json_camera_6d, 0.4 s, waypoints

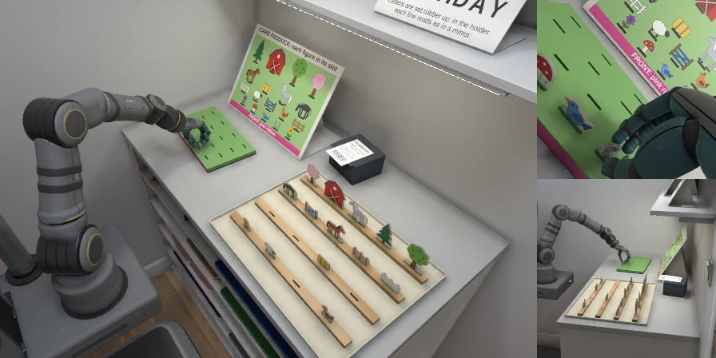R -220 -115 1197, 9 69 72, 78 -50 38, 15, tips 12 26 104, 18 53 105, 4 53 105. Base. Camera 769, -1 -73 -68
{"arm": {"position": [-0.220, -0.115, 1.197], "rotation": [-0.624, -0.526, 0.578, 0.777, -0.499, 0.384], "gripper": 0.015, "thumb": [0.012, 0.026, 0.104], "index": [0.018, 0.053, 0.105], "middle": [0.004, 0.053, 0.105]}, "base": [0.000, 0.000, 0.000]}

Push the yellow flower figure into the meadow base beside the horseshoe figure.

{"arm": {"position": [-0.182, -0.128, 1.163], "rotation": [-0.620, -0.528, 0.580, 0.780, -0.498, 0.380], "gripper": 0.015, "thumb": [0.012, 0.025, 0.104], "index": [0.018, 0.053, 0.105], "middle": [0.004, 0.053, 0.105]}, "base": [0.000, 0.000, 0.000]}
